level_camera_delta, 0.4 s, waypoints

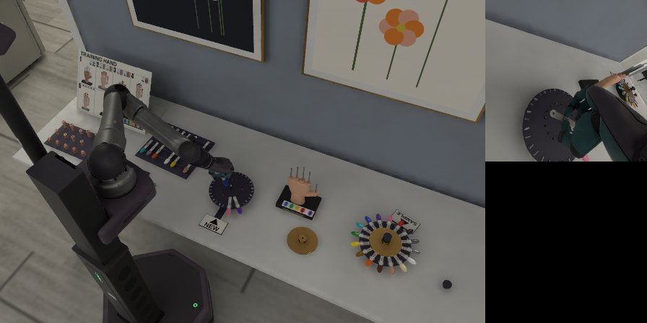R -137 1393 1055, 0 100 -4, 95 1 32, 1, tips 17 35 106, 19 56 108, 7 45 63, -11 42 56, -22 42 51. Base. Camera 1501, -3 78 63, 100 4 0

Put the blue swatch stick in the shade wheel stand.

R577539433499458499499t501505498i500495498m500500500r500500500l500500500 B500500500
